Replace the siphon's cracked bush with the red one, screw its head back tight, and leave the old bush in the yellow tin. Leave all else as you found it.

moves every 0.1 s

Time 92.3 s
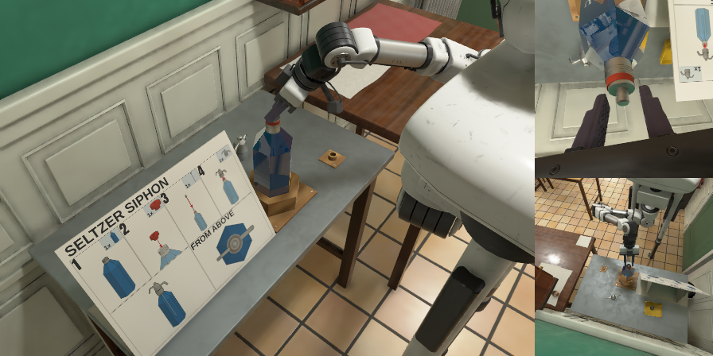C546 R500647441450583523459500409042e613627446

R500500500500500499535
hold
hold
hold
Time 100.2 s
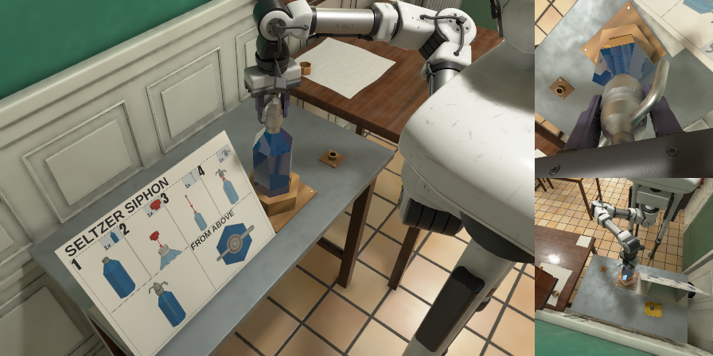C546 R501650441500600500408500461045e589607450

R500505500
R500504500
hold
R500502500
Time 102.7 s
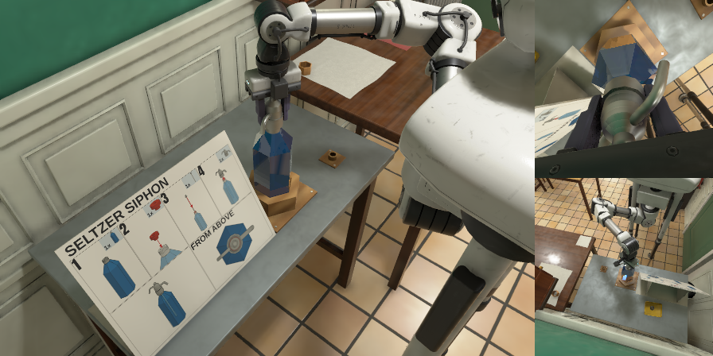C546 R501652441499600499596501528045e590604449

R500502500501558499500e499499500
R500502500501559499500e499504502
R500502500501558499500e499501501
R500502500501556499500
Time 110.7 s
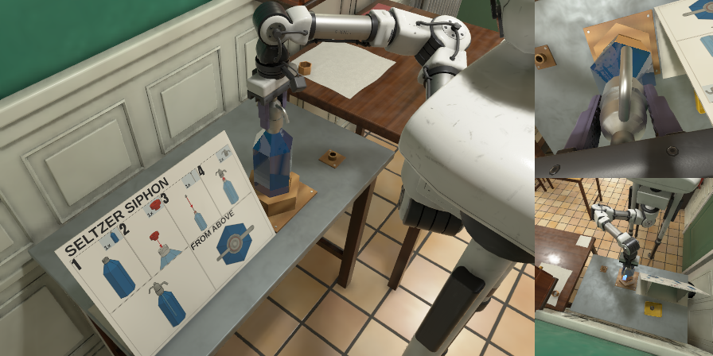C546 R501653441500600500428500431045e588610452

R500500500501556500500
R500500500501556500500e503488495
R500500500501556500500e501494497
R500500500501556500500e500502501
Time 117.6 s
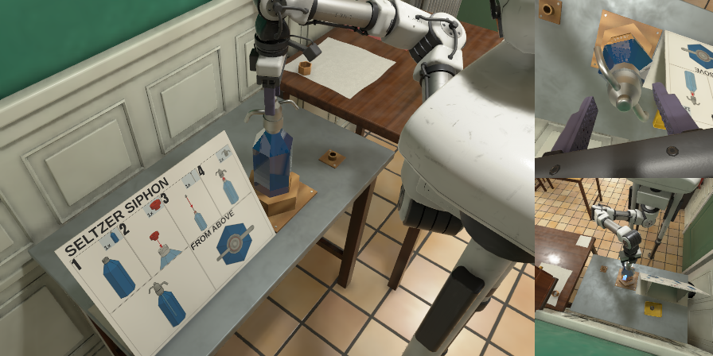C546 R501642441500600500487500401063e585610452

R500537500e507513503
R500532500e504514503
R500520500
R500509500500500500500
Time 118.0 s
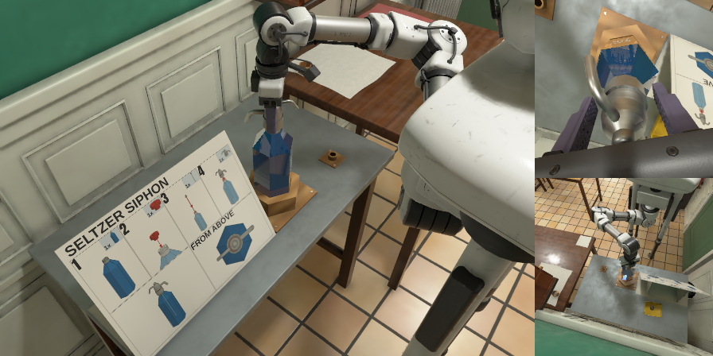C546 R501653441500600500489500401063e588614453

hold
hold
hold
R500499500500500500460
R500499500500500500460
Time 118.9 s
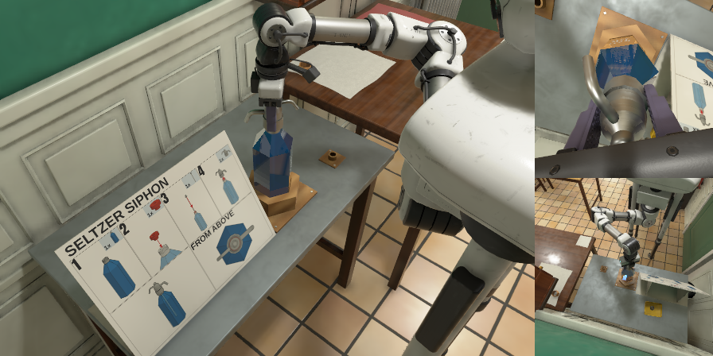C546 R501653441500600500489500401045e588615453

R500500500500502500490
R500500500500508500490
R500500501500517500500
R500501501500532500500
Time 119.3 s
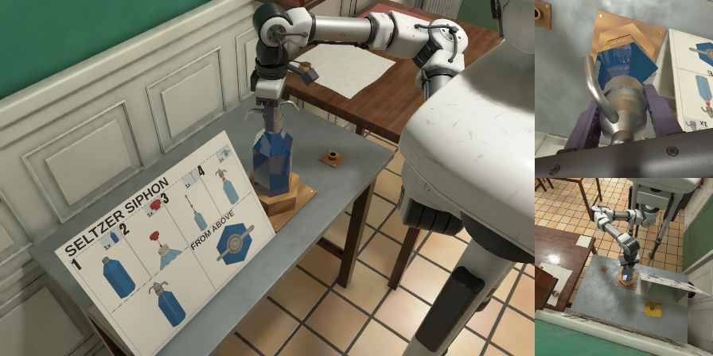C546 R501653441500600500473500404045e588613453

R500501501500544500500
R500501500500552500500
R500501500501555500500e506475490
R500501500501556500500e504485494
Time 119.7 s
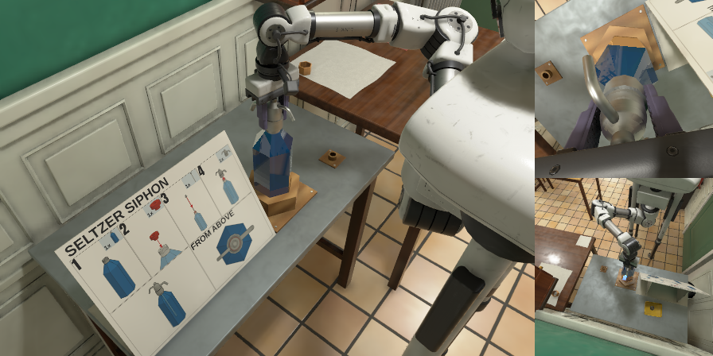C546 R501653441500600500416500446045e589606450

R500501500501557500500e502492497
R500501500501557500500e500501500
R500501500501556500500e501498499
R500501500501556500500e500501500
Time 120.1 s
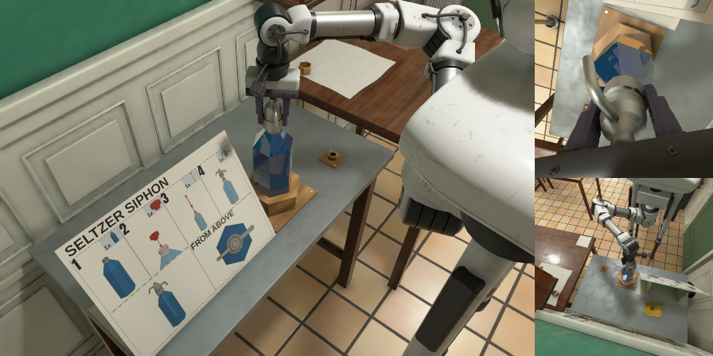C546 R501653441500600499403500523045e590605449

R500501500501556500500e500497499
R500501500501556500500e499502501
R500501500501556500500e500497499
R499501500501557500500e499500500
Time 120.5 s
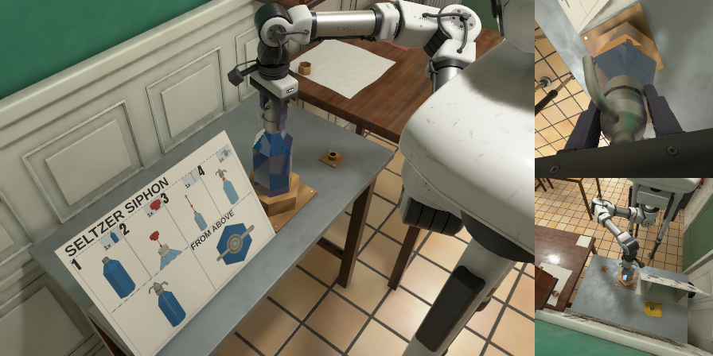C546 R501653441500600499448500586045e590604449

R499501501501557500500e499497499
R499501501501556500500e498502501
R500501501501556500500e499497499
R500501501501557500500e499500500
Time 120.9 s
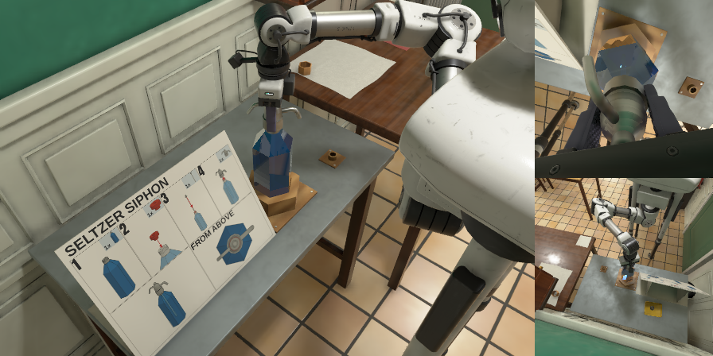C546 R501654441499600499525501597045e590604449

R500501501501557499500e499497499
R499501501501556499500e497504502
R500501501501556499500e498499500
R500501501501556499500e498502501
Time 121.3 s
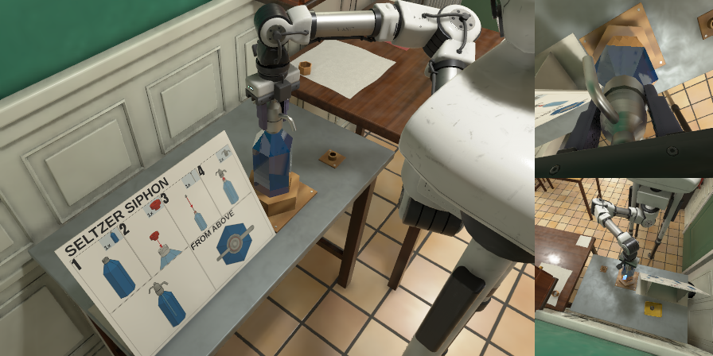C546 R501654441499600499587501550045e590604449

R500501501501557499500e499496499
R500501501501557499500e498501501
R500501501501557499500e499496499
R500501501501556499500e498501501
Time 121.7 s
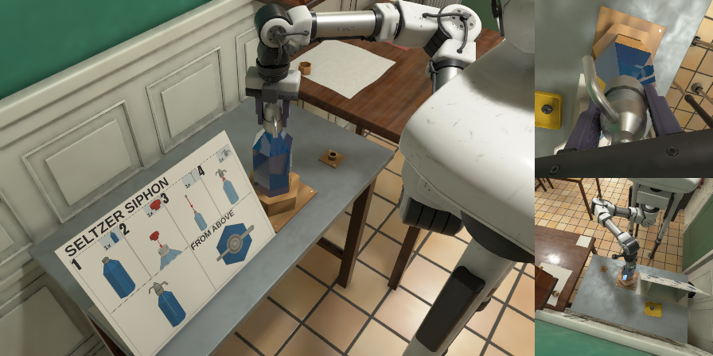C546 R501654441499600499596501472045e590604449

R500501501501556499500e499495498
R500501501501554499500
R501501501501549499500e499495498
R501501501501537499500
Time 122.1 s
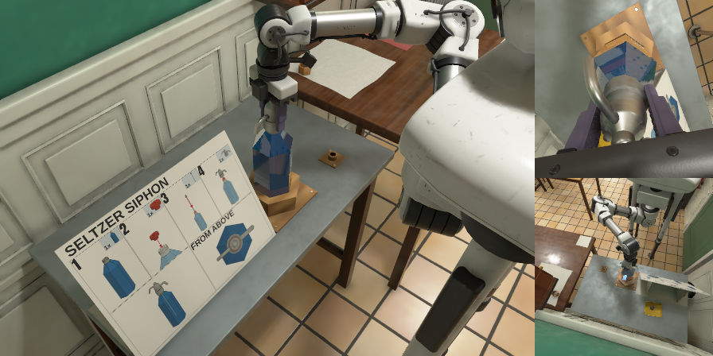C546 R501654441499600500554500416045e590602448

R501501501500524499500e499501501
R500501501500512499500
hold
hold
R501501501500499499518
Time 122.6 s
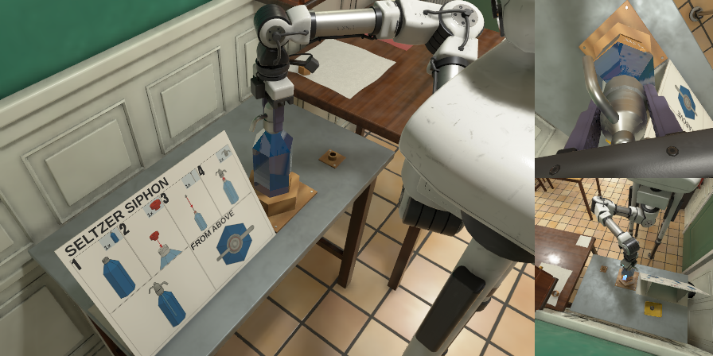C546 R501654441500600500540500408045e590602448

hold
hold
hold
R500499500500500500500
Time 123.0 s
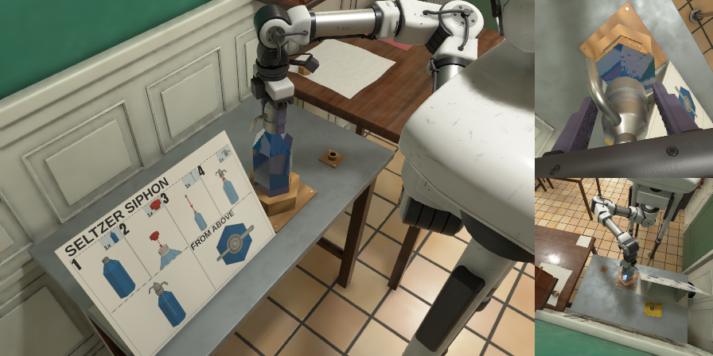C546 R501654441500600500541500409063e590602448

R500494500
R500487500
R499474500500499500500
R499461500500497500500
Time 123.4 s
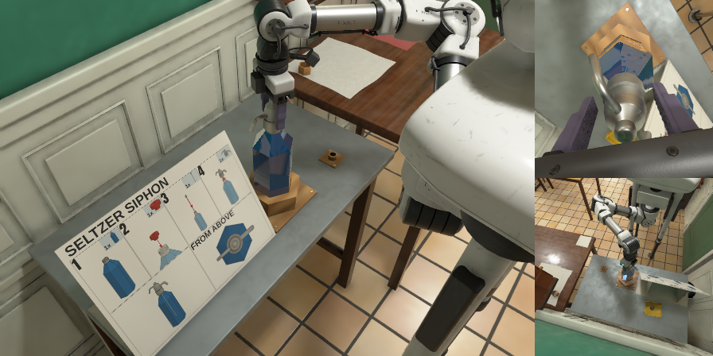C546 R501649441500600500541500409063e590600447

R500461499500486500500
R500472499500469500500e493505504
R500487500500454499500e491519511
R500496501500444499500e490526514
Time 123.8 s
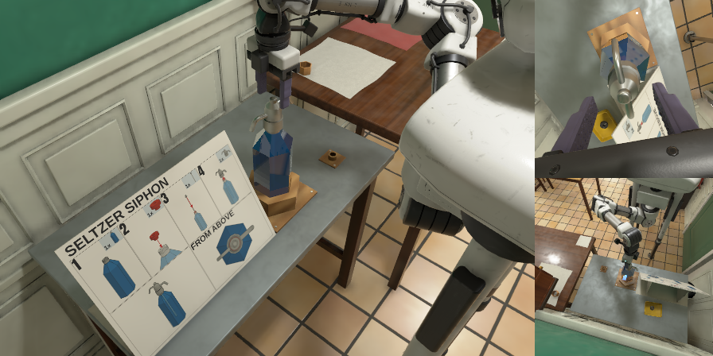C546 R501637441500600500572500431063e588600448

R500499500500440500500e494517509
R500500500499438500500e496511505
R500500500500438499500e499502501
R499501500500438499500e500500500
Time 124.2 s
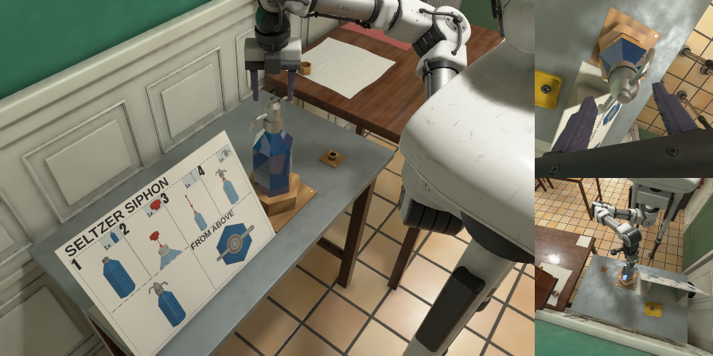C546 R501637441500600500600500509063e586606451

R500500500500438500500e500499500
R500500500499438500500e501500500
R500500500499438500500e501498499
R500500500500438500500e500500500
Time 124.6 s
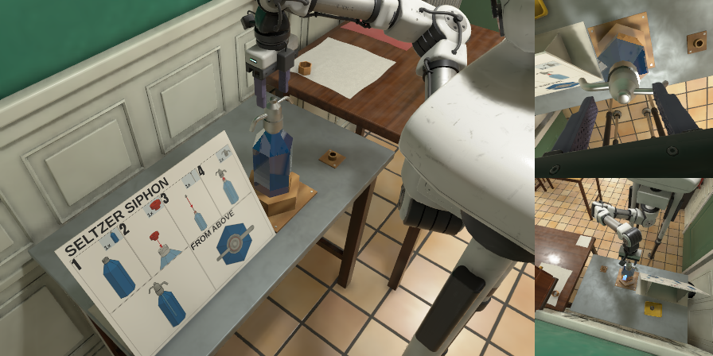C546 R501637441500600500557500582063e586605450

R500500500500437500500e500500500
R500500500500437500500e499502501
R500500500500438499500e500499499
R500500500499438499500e500500500
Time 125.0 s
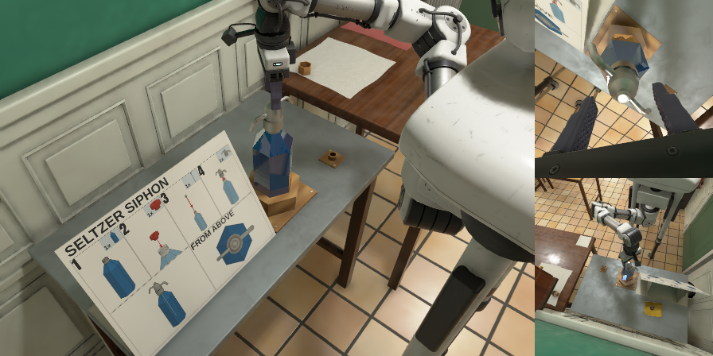C546 R501637441500600500473500596063e586605451

R500506500499446500500e502502500
R500515500499457500500e503508503
R501527500500473500500e507504500
R500537500500487500500e508507501
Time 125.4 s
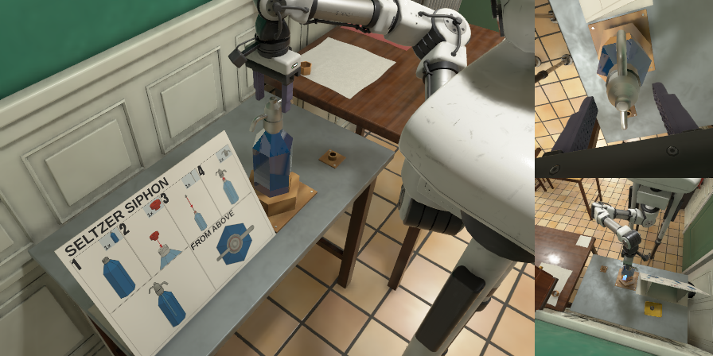C546 R501642441500600500422500562063e587607451

R500536500
R500527500
R500514500
R500505500
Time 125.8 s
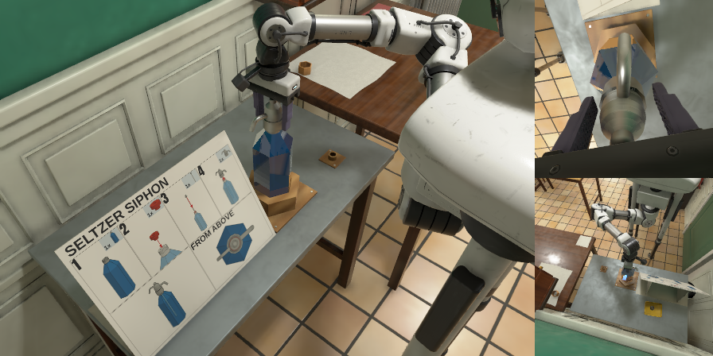C546 R501654441500600500420500560063e589611452

R500501500
hold
R500500500500500500460
R500500500500500500460
R500500500500500500460
hold
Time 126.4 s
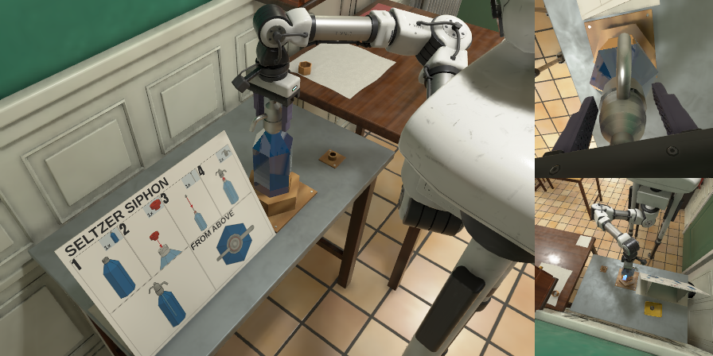C546 R501654441500600500420500560055e589611452

hold
R500500500500500500460
R500500500500500500490
R500500500500505500490
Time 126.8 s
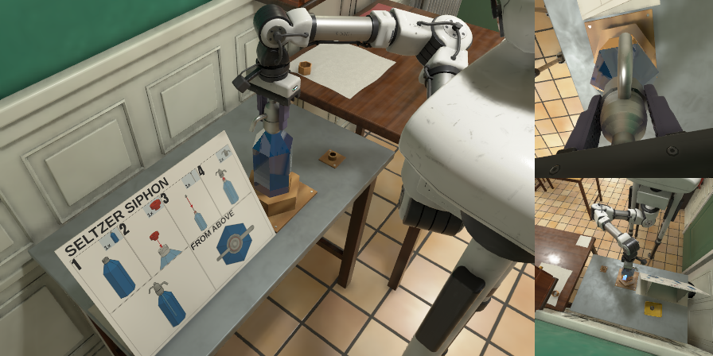C546 R501654441500600500420500560045e589611452

R500500500500512500490
R500500501500524500500
R500500501500538500500
R500500501501549500500
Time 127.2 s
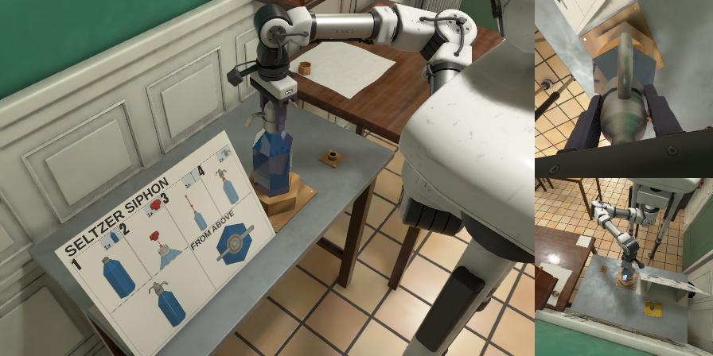C546 R501654441500600500451500587045e590607450

R500500500501554500500e501488495
R500500501501555500500e500493497
R500500501501555500500e499502501
R500500501501556500500e500497499
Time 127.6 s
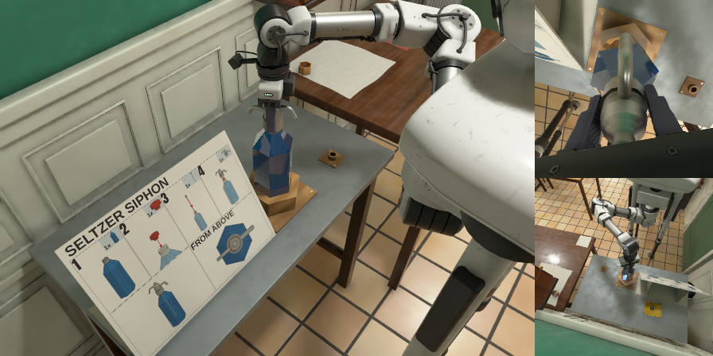C546 R501654441500600499525501597045e590604449

R500500501501556500500e499500500
R500500501501556500500e499496498
R500500501501556500500e499502501
R500500501501556499500e499497499
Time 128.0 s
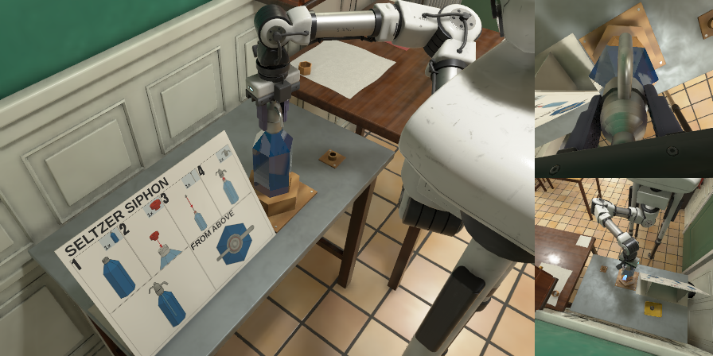C546 R501654441499600499587501550045e590604449

R500500501501554499500e498502501
R500500501501548499500e499499500
R500500501501540499500e499498500
R500500501501531499500e498502502
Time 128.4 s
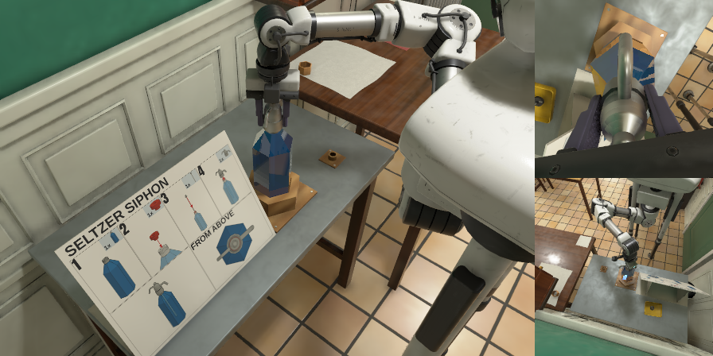C546 R501654441499600499599501488045e590604449

R501500501501524499500e498505502
R500500501501520499500
R500500501501519499500
R500500501501519499500
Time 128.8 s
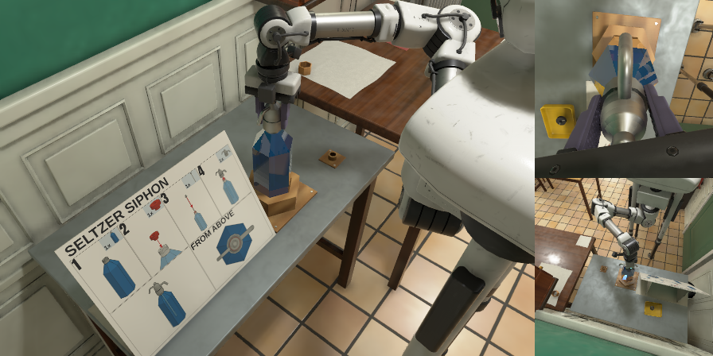C546 R501654441499600499592500461045e590604449

R501500501501520499500e499497499
R501500501501517499500e499504502
R499500500500495500500e500499500
Re501495498
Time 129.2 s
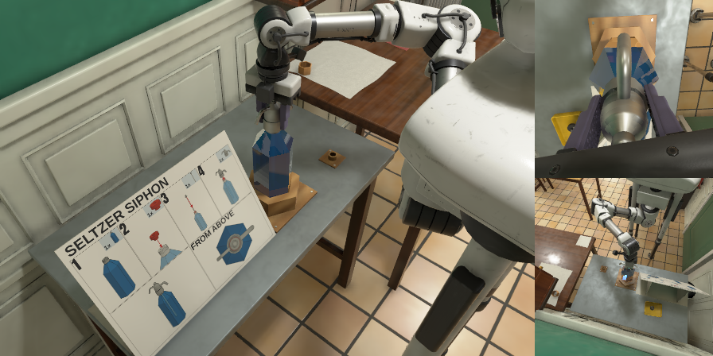C546 R501654441500600500589500455045e590604449

hold
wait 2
R500500499499499500525
hold
hold
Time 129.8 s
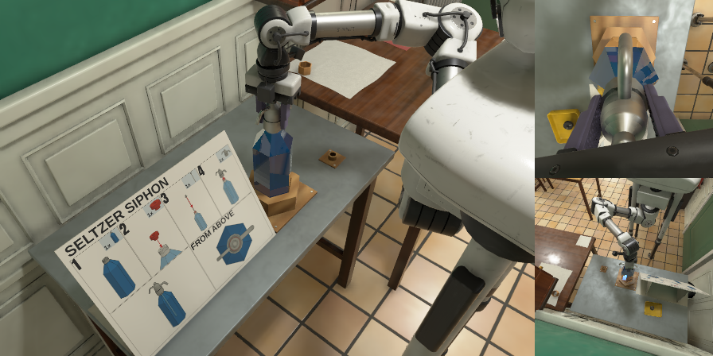C546 R501654441499600500590500456052e590603449

hold
R500500500500500500500
hold
R500497500
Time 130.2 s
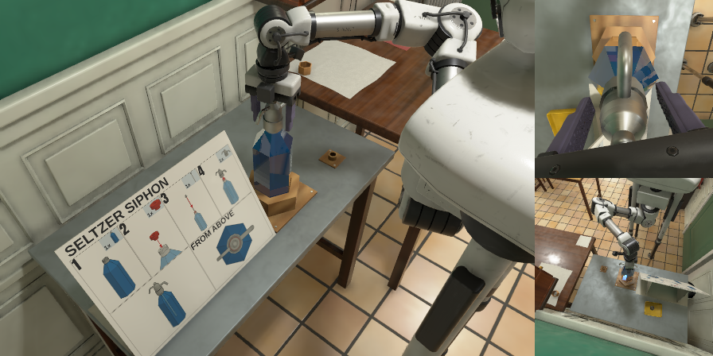C546 R501654441500600500590500456070e590603449

R500489500
R500479500
R500468500
R500462500500499501500
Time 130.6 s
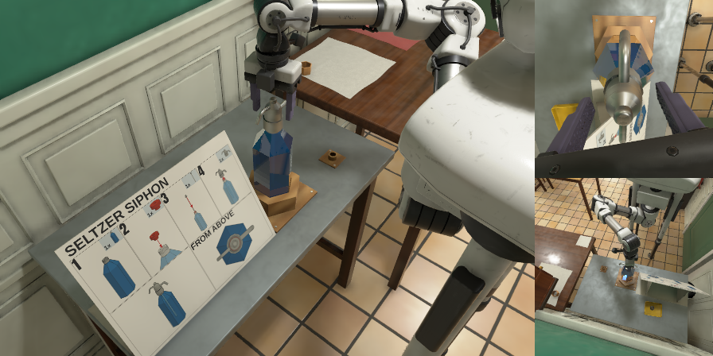C546 R501644441499600500590500456070e590600447

R500461500502494503500
R503463498504487506500
R511466494508477511500
R519470490512469515500e537521498
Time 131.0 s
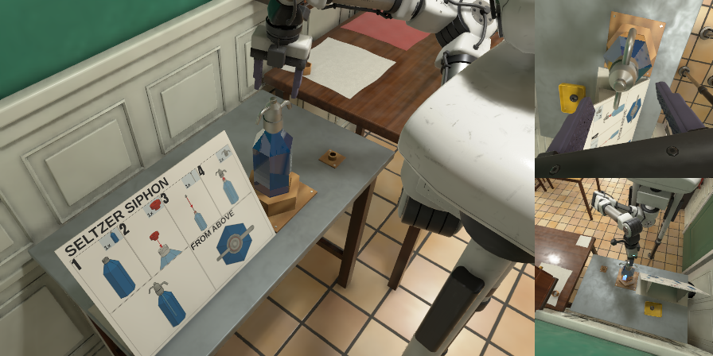C546 R504630439487599506597514479070e594597445

R524474488516466516500
R524478488517468514500
R519484490514476510500
R513490493510484506500
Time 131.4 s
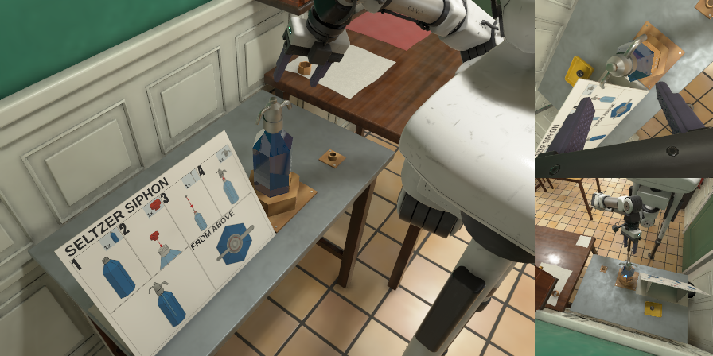C546 R512621435465592518592531522070e609608443

R506496497505492503500
hold
R500500500
R500500500
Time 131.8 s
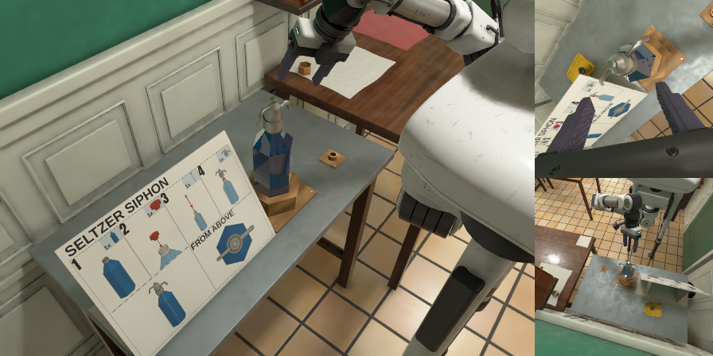C546 R513621434462591519591532527070e612611443

hold
hold
hold
hold
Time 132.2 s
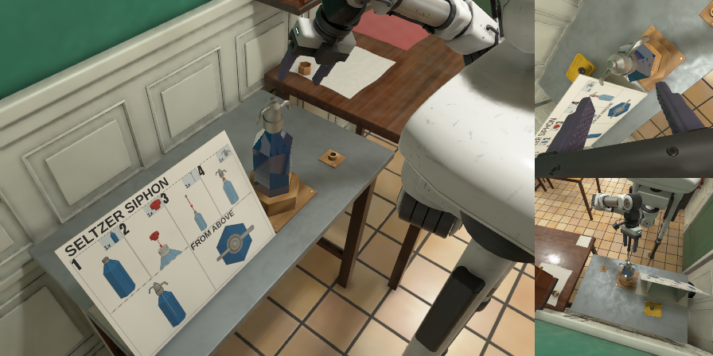C546 R513621434462591519591532527070e612611443

hold
hold
hold
hold
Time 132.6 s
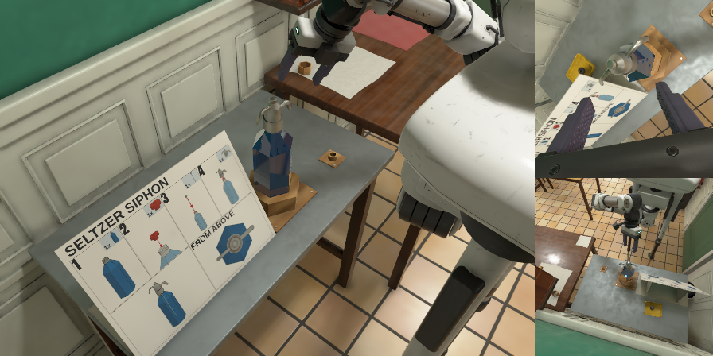C546 R513621434462591519591532527070e611611443

done
